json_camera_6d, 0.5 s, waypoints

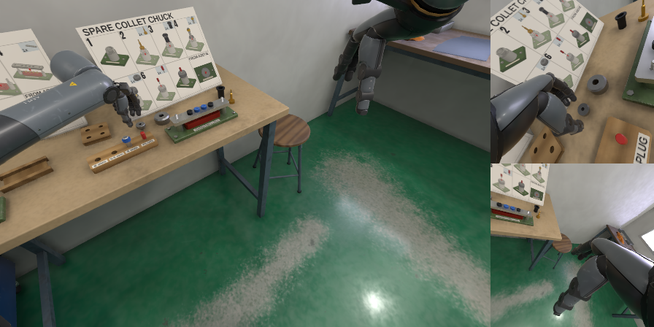R 190 -133 379, 0 69 73, 7 -72 69, 96, tips 17 -13 122, 29 106 123, 6 107 125, -18 107 121. L -366 -150 693, 0 68 73, 5 73 -68, 42, tips 17 -18 124, 26 -76 125, 6 -76 125, -13 -40 67. Base. Camera 454, 0 -69 -73
{"right": {"position": [0.190, -0.133, 0.379], "rotation": [-0.998, -0.048, 0.045, 0.066, -0.725, 0.686], "gripper": 0.096, "thumb": [0.017, -0.013, 0.122], "index": [0.029, 0.106, 0.123], "middle": [0.006, 0.107, 0.125], "ring": [-0.018, 0.107, 0.121]}, "left": {"position": [-0.366, -0.150, 0.693], "rotation": [0.999, -0.035, 0.032, 0.047, 0.732, -0.679], "gripper": 0.042, "thumb": [0.017, -0.018, 0.124], "index": [0.026, -0.076, 0.125], "middle": [0.006, -0.076, 0.125], "ring": [-0.013, -0.040, 0.067]}, "base": [0.000, 0.000, 0.000]}

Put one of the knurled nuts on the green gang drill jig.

{"right": {"position": [0.190, -0.133, 0.378], "rotation": [-0.998, -0.048, 0.045, 0.066, -0.725, 0.686], "gripper": 0.096, "thumb": [0.017, -0.013, 0.122], "index": [0.029, 0.106, 0.124], "middle": [0.006, 0.107, 0.125], "ring": [-0.018, 0.107, 0.121]}, "left": {"position": [-0.356, -0.135, 0.725], "rotation": [0.999, -0.031, 0.032, 0.044, 0.733, -0.679], "gripper": 0.041, "thumb": [0.017, -0.018, 0.124], "index": [0.026, -0.076, 0.125], "middle": [0.006, -0.076, 0.125], "ring": [-0.013, -0.040, 0.068]}, "base": [0.000, 0.000, 0.000]}
